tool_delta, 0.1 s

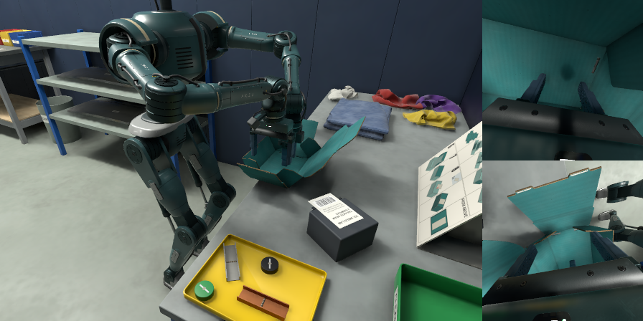R 90 430 763, 1 100 -2, -87 2 50, 106. L 173 526 913, 1 100 0, 50 0 86, 63. Base. Camera 1341, 0 50 86, 100 0 0

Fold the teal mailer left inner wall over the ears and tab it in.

R498500520499499500497 L502502514499501501501 B500500500
